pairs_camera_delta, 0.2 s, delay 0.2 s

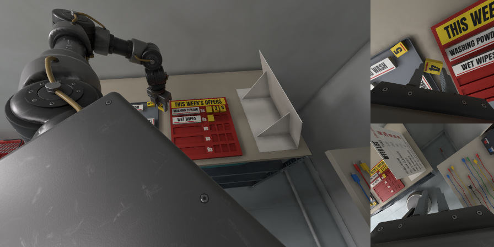R 596 5 292, 3 26 96, 96 27 -10, 20. L -121 -85 818, 0 53 85, 83 47 -30, 39. Base. Head 44 58. Camera 720, 0 -53 -85

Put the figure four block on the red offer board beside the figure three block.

R: position x=+0 y=+0 z=+0 | L: position x=+43 y=+2 z=-4 rotation rx=-0.1 ry=-9.6 rz=-15.2 grip=-8 | base forward=+0 left=+0 turn_left=+0.0 | head pan=-0.1 tilt=+0.0
